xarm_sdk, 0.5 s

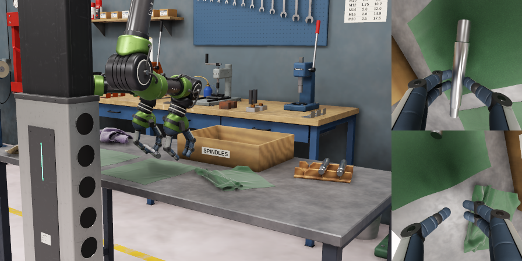R 265 -167 85, 26 0 -97, 92 -32 25, 22, tips 0 -20 143, 12 19 145, -12 20 145. L 343 43 64, 20 -12 -97, -83 51 -24, 18, tips 0 20 144, 12 -15 146, -12 -15 146. Base. Camera -1028 -1197 458, 79 59 -17, 60 -80 0
right.set_servo_cartesian([264.6, -166.8, 84.6, 165.7, -4.4, 72.0])
right.set_gripper_position(150)
right.move_thumb(0.0, -19.8, 143.3)
right.move_index(11.5, 19.4, 145.4)
right.move_middle(-11.5, 19.6, 145.5)
left.set_servo_cartesian([342.7, 43.1, 64.5, -166.4, 0.1, -121.4])
left.set_gripper_position(119)
left.move_thumb(0.0, 19.6, 143.7)
left.move_index(11.5, -15.1, 146.1)
left.move_middle(-11.5, -15.2, 146.2)
base.move(0.0, 0.0, 0.0)

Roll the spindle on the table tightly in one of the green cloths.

right.set_servo_cartesian([216.0, -181.0, 76.9, 169.6, -0.5, 81.3])
right.set_gripper_position(198)
right.move_thumb(0.0, -23.8, 145.3)
right.move_index(11.5, 23.4, 146.4)
right.move_middle(-11.5, 22.6, 146.5)
left.set_servo_cartesian([268.6, 23.4, 61.1, -168.4, 0.0, -103.3])
left.set_gripper_position(21)
left.move_thumb(0.0, -7.5, 129.8)
left.move_index(11.5, 7.5, 135.4)
left.move_middle(-11.5, 7.4, 135.6)
base.move(0.0, -0.1, 0.0)
